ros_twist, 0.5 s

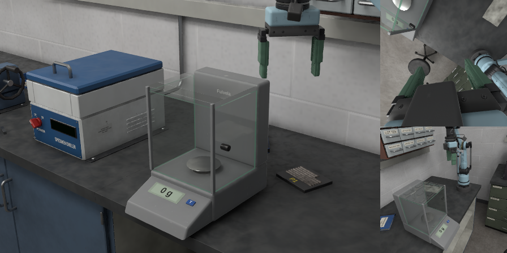R 207 261 408, 0 0 -100, 0 -100 0, 94. Camera -849 522 724, 93 -5 -38, -7 -100 -2

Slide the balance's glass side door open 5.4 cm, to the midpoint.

twist: {linear: {x: 0.021, y: 0.022, z: -0.041}, angular: {x: 0.07, y: -0.15, z: 0.23}}
gripper: {position: 0.062}
